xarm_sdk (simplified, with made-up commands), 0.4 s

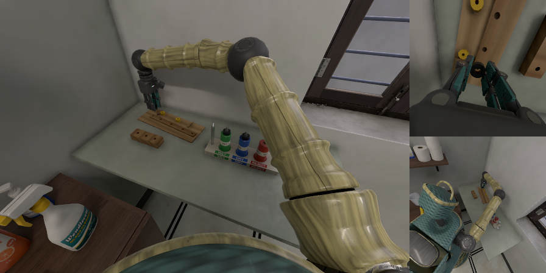R 918 74 991, 2 0 -100, -72 69 -1, 29. Base. Head -13 44. Camera 130 -20 1464, 71 -17 -69, -23 -97 0
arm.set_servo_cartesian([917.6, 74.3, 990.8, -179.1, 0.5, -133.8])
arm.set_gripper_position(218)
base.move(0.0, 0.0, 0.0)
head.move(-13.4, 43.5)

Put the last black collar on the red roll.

arm.set_servo_cartesian([850.9, 5.7, 1020.0, -179.9, 0.2, -132.5])
arm.set_gripper_position(194)
